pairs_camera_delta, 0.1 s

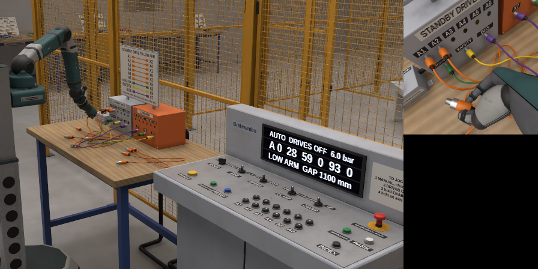R -687 -119 3419, -28 32 91, 80 60 3, 5, tips 15 31 124, 16 60 125, 7 44 66. Base. Camera 1824, 2 -96 -28

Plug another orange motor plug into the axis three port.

position x=+50 y=-19 z=-8 rotation rx=+0.8 ry=+13.9 rz=+14.9 grip=-5 thumb thumb_x=+3 thumb_y=+25 thumb_z=-9 index index_x=+4 index_y=-24 index_z=-10 middle middle_x=+0 middle_y=+0 middle_z=-2 | base forward=+0 left=+0 turn_left=+0.0
